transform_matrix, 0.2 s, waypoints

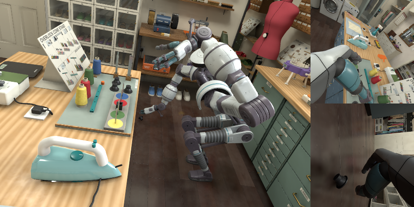R 586 -625 115, 47 -60 -65, 82 57 6, 28, tips 21 24 153, 22 92 155, 8 54 93. L 604 434 1163, 89 -13 -43, -4 -97 22, 119, tips 21 14 152, 30 -130 154, 6 -130 154. Base. Camera 663 1494 1523, -8 -86 -51, -98 -1 18
right matrix: -0.334 0.817 0.470 0.586 0.559 0.573 -0.599 -0.625 -0.759 0.063 -0.648 0.115; gripper: 0.028; thumb: 0.021 0.024 0.153; index: 0.022 0.092 0.155; middle: 0.008 0.054 0.093
left matrix: 0.447 -0.037 0.894 0.604 0.185 -0.974 -0.133 0.434 0.875 0.225 -0.428 1.163; gripper: 0.119; thumb: 0.021 0.014 0.152; index: 0.030 -0.130 0.154; middle: 0.006 -0.130 0.154
base: 0.000 0.000 0.000

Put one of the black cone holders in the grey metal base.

right matrix: -0.335 0.820 0.464 0.586 0.559 0.570 -0.602 -0.624 -0.758 0.057 -0.649 0.086; middle: 0.008 0.054 0.094
left matrix: 0.446 -0.036 0.894 0.604 0.185 -0.974 -0.132 0.434 0.876 0.225 -0.428 1.163
